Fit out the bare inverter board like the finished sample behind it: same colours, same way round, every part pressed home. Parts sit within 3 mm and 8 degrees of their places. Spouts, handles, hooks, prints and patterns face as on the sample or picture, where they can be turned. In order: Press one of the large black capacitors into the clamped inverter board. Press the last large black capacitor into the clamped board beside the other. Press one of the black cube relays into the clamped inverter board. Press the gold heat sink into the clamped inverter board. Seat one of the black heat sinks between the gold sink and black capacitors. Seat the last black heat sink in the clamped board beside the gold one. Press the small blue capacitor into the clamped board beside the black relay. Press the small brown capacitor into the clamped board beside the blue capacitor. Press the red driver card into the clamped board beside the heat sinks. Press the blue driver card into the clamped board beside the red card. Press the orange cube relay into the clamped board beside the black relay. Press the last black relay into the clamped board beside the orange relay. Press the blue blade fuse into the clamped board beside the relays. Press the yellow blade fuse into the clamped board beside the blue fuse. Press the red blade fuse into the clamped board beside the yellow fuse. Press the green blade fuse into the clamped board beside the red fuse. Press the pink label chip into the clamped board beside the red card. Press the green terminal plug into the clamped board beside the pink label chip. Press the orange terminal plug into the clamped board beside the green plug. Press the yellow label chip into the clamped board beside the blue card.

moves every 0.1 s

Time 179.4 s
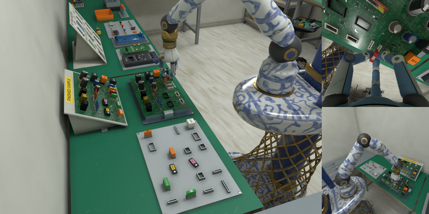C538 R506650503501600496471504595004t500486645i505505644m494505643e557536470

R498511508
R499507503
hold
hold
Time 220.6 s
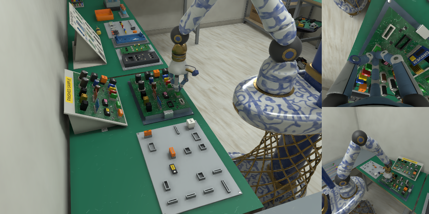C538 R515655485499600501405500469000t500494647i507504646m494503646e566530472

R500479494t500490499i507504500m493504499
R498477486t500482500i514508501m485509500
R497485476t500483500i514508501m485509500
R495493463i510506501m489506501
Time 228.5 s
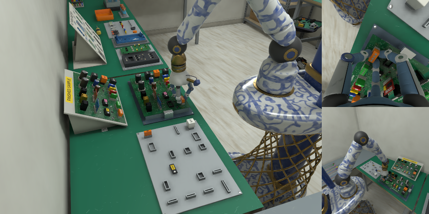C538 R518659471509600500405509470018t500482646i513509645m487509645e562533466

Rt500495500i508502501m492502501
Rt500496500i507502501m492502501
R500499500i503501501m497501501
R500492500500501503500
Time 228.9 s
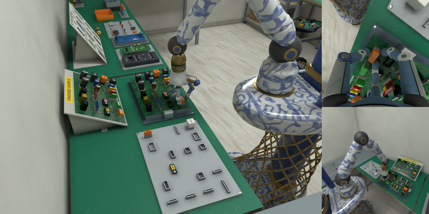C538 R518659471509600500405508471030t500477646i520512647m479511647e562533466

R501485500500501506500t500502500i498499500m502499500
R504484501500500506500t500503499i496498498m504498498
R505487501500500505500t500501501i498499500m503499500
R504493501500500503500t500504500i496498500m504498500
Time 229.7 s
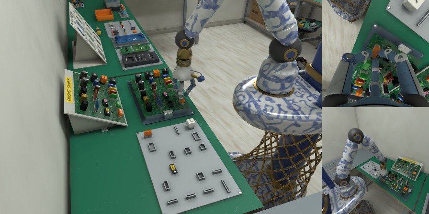C538 R520654471500600500404500471015t500485646i513508646m487507647e569527467

R500501500t500505500i496498500m505498500
Rt500504500i496497500m505498500
R500501500t500504500i496497500m505497500
R500504500t500505500i496497500m505497500
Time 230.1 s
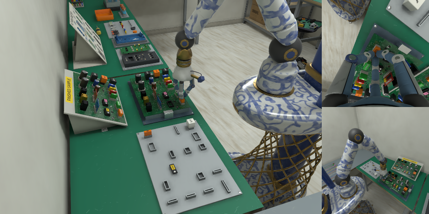C538 R520654471500600500404500471004t500490646i509505647m492505647e569528467

R500508500i496498500m505497500
R500510500t500505500i495498500
R501513500t500503499i497499499m503499499
Rt500505497i495498497m505498497
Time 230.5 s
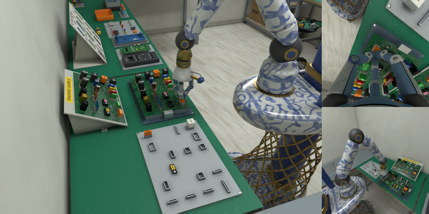C538 R519655471499600500404499471000t500492648i507503646m494503646e568528467

R502513500t500507496i493497496m508497496
Rt500510495i489495494m512494494
Rt500510495i488494494m513494494
R502511499
R502507499
R502501499m512494494
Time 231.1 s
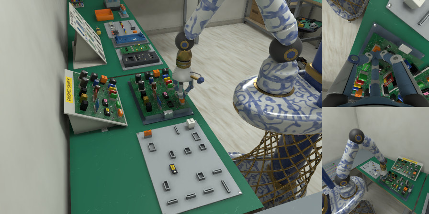C538 R519655472499600500404499471000t500493646i506503646m494503646e568528467

R502489497t500503498i495498497m506497497
R501478493t500492499i506504499m494504499
R498477484t500485500i513508500m486508500
R495485474t500486500i513508501m486508501
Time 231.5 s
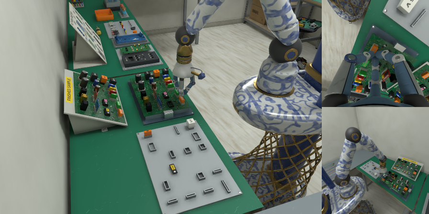C538 R519648468500600500404500471009t500486646i511506645m490506645e573525465

R492494462
R491498452500499500500
R491500447
R491500445
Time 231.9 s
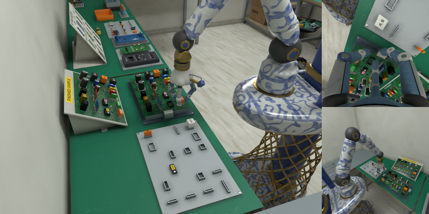C538 R516647449500600501405500470030t500477646i520511646m480511647e572526458

R490500445
R490500445
R490500445499499500500
R490500446
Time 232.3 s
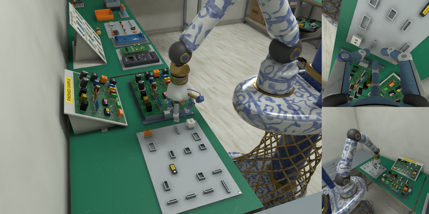C538 R512647426500600501405500470030t500477646i520511647m480511647e568530448

R491501446
R491501445
R491504445
R490507447499499500500
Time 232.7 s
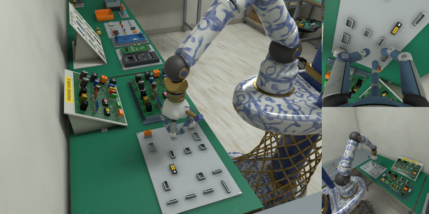C538 R508647403500600501405501470031t500477646i520511647m480511647e564537436

R491513453
R493518460
R495520473
R497517484
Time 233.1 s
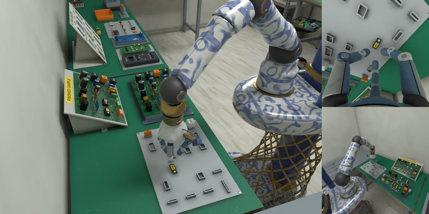C538 R505654386501600501405501469031t500477646i520511647m480511647e560548426

R498511493
R500506498
hold
hold
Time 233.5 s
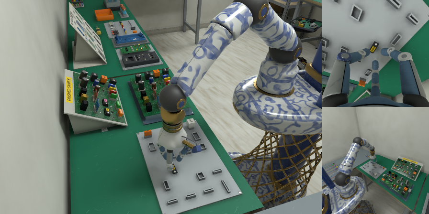C538 R505657384500600500405500469031t500477646i520511647m480511647e559550425

hold
R500504500
R500510501
R500516501
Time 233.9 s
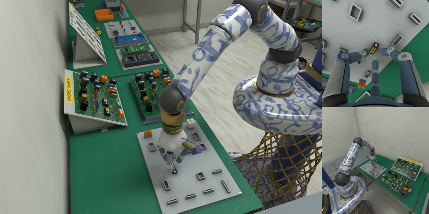C538 R505660384500600500405500469031t500477646i520511647m480511647e558551424

R500519501
R500517500
R500512500t500502500i498499500m503499500
R500506500t500504500i496498500m505497500
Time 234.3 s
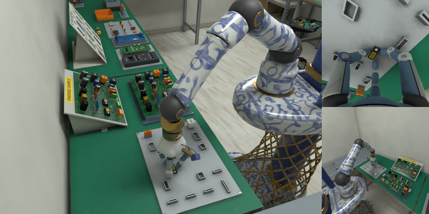C538 R505666384500600500405500469029t500478646i520511647m481511647e556554423

R500503500i496498500
Rt500504500i496498500m505497500
Rt500502501i496498500m505497500
R500500500t500499500i495498500m505497499
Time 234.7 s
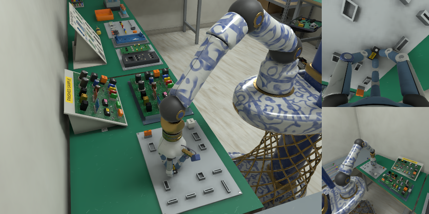C538 R505667384500600500405500469020t500481647i516509647m485509648e556555423

Ri495497500m506496499
R500501500i495497500m506496499
Ri495497500m506496500
Ri495496499m506496499
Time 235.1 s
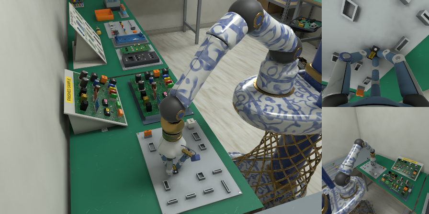C538 R505667384500600500405500469015t500478647i511506647m490506648e556555423

Ri494496499m506496499
Ri494496499m506496498
Ri497498499m503497498
Rt500505498i495497497m506495496
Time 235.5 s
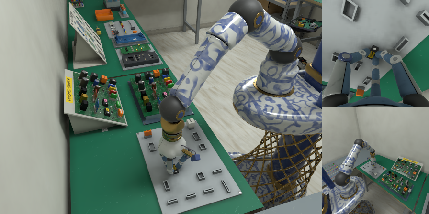C538 R505667384500600500405500469011t500477647i507504647m493505648e556555423

Rt500507497i493496495m509494494
hold
hold
hold
R500497501
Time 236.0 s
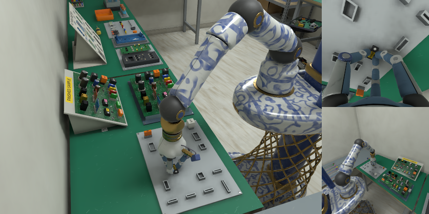C538 R505667384500600500405500469008t500478646i506504646m494504647e556555423

R500491502
R500479508
R500468516t500504499i493497496m508496495
R500463529t500505498i492497495m509495494e513473518
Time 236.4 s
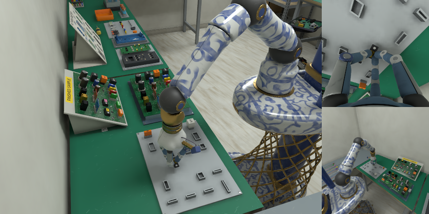C538 R505659387500600500405500469005t500482645i506502646m494503646e558549426

R500467541501500499500
R500478549
R500489554
R500496555501501498500
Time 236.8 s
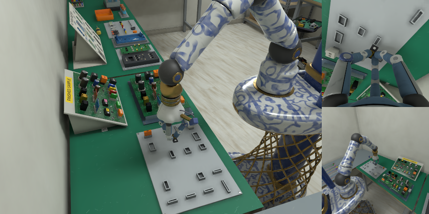C538 R505649407501600500405501469005t500482645i506502645m495502646e562539437

R500499555
R500500555
R500500556501500499500
R500500556501501499500
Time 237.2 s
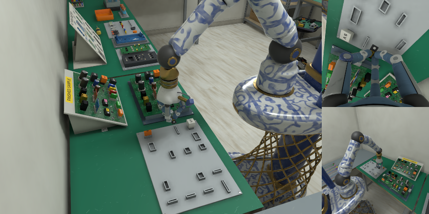C538 R504649430502600500405502469005t500482645i506502645m495502646e563535448

R500500556501501498500
R500500555
R500502554
R500506549501500499500
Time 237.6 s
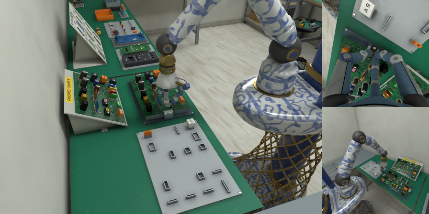C538 R504649454504600501405504470005t500482645i506502645m495502646e562533458

R500511541
R500514528
R500515517
R500511508
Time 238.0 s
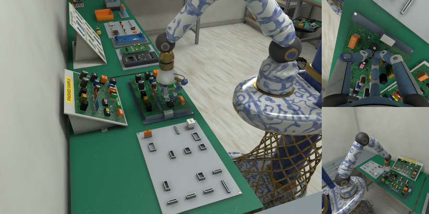C538 R504655467505600501405505470005t500482645i506502645m495502646e559535464

R500506503
R500502500
R500500499500501500500
hold
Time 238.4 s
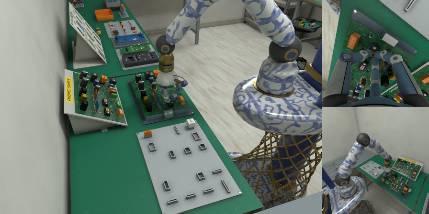C538 R504656467505600501405505471005t500482645i506502645m495502646e558536464

hold
R499501501499500501500
R498502501498499501500
R499502501
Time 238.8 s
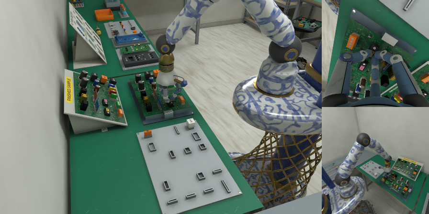C538 R504657467504600500405504471005t500482645i506502645m495502646e557536465

R500502501
R500503500
R500504500
R500503500
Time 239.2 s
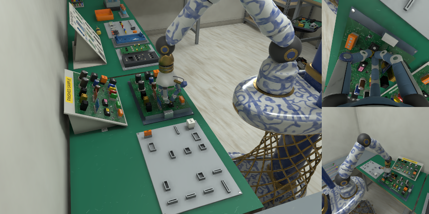C538 R503658467504600500405504470005t500482645i506502645m495502646e557537465

hold
hold
Rt500505498m509496495
Rt500503499i497499498m504499497
Rt500501500i505504500m495504500
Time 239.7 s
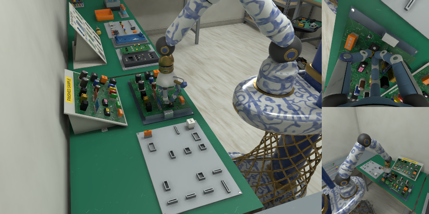C538 R504658467504600500405504470005t500482645i506502645m495502646e557537465

Rt500498501i511508501m488508501
hold
hold
hold
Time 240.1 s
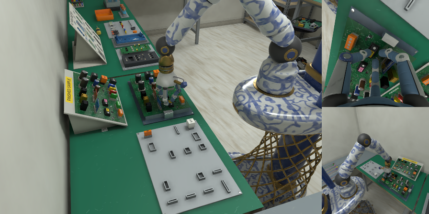C538 R504658467504600500405504470022t500480646i516509646m484509647e557537465

hold
Rt500499501
R500497500500500502500
R501495500500500503500m501500499
R505494501t500504499i496497499m505497498
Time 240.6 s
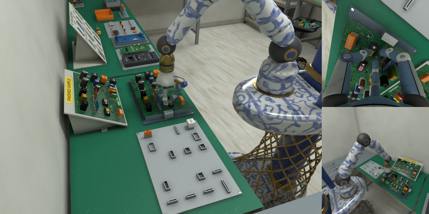C538 R504657467502600500405502470025t500479647i517510646m483510647e558536465

R508495501500500502500t500507497i492495497m509495496
R506498501t500505500i497498501m503498501
R503501500t500503501i498499501m501499502
Rt500502501i499499501m500500502
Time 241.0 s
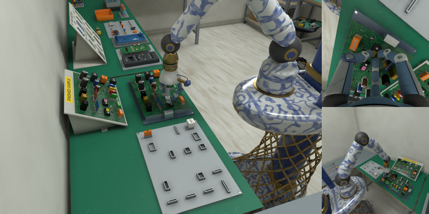C538 R506656468500600500405500470014t500485646i513507646m488507646e560534465

R500502500t500505500i496498500m503498500
Rt500505500i496498500m504497500
R500502500t500505500i496498500m504498500
R500505500t500505500i496498500m504498500
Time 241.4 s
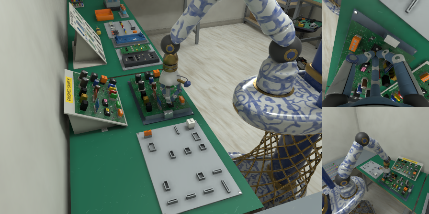C538 R506657468500600500405500470004t500490647i509505646m491505647e560534465

R500508500t500505500i496498500m505498500
R500509500t500504500i496498500m504497500
R500513500t500503498i497498498m503498498
R500514500t500507496i492495495m508495495
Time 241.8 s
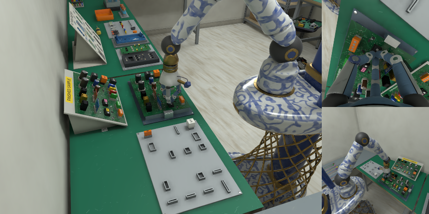C538 R506658468499600500405499470000t500493647i507504647m493505647e559535465

Rt500510495i488493493m512493493
Ri488493493m512492493
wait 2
R499508500
R499501500i489493494m511493494
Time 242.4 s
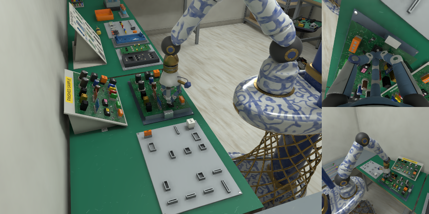C538 R506658468500600500405500470000t500494646i506504646m494504646e559535465

R499487500t500500498i498498497m502498497
R500470500t500483500i513507500m487507500
R503457500t500474500i524513500m476513500
R506454500t500474501i523513501m477513501
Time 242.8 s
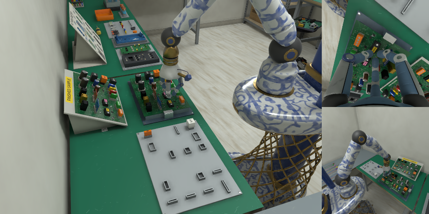C538 R506648468500600500405500470022t500480646i516509646m485509646e566530465

R507455500
R509458499
R510466499
R510477500
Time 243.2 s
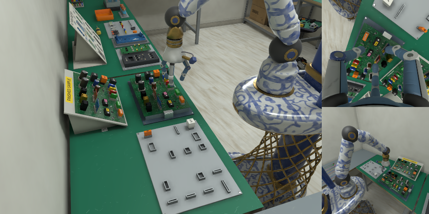C538 R510630468499600499405499470055t500464647i531517646m470518646e578523466

R509489500
R510497500
R510499500
R510500500
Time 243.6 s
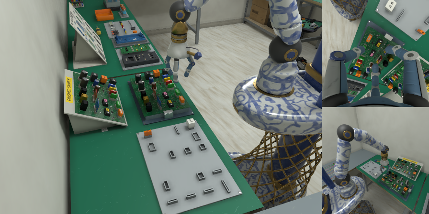C538 R514627468500600499405500470055t500464647i531518646m469518646e583521466

R509500500
R508500499
R506501499
R504502500501500500500
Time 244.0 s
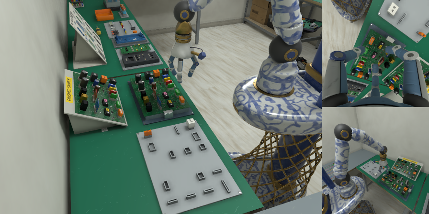C538 R518627468500600499405500470055t500464647i531518646m469518646e585520466

R502503500
R501504500
hold
hold
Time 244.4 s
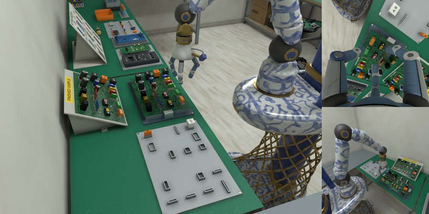C538 R518629468500600500405500470055t500464647i531518646m469518646e585520466

hold
hold
hold
hold
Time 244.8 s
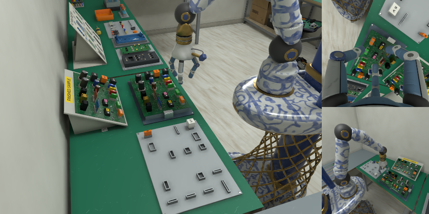C538 R518629468500600500405500470055t500464647i531518646m469518646e585520466

hold
hold
hold
hold
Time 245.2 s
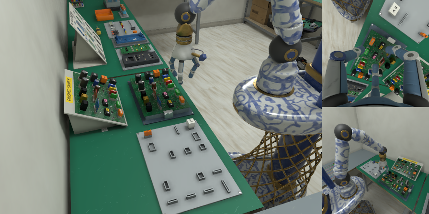C538 R518629468500600500405500470055t500464647i531518646m469518646e585520466

done
